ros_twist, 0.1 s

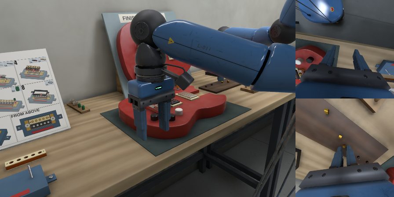R 501 -408 37, 0 1 -100, -55 83 1, 16. L 319 309 101, 0 0 -100, 17 99 0, 55. Base. Camera 13 624 340, 67 -66 -35, -71 -70 -5

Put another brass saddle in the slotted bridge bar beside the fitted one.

right_twist: {linear: {x: 0.002, y: -0.001, z: -0.017}, angular: {x: 0.00, y: 0.00, z: 0.00}}
right_gripper: {position: 0.016}
left_twist: {linear: {x: 0.000, y: 0.000, z: 0.000}, angular: {x: 0.00, y: 0.00, z: 0.00}}
left_gripper: {position: 0.055}
cmd_vel: {linear: {x: 0.000, y: 0.000}, angular: {z: 0.00}}
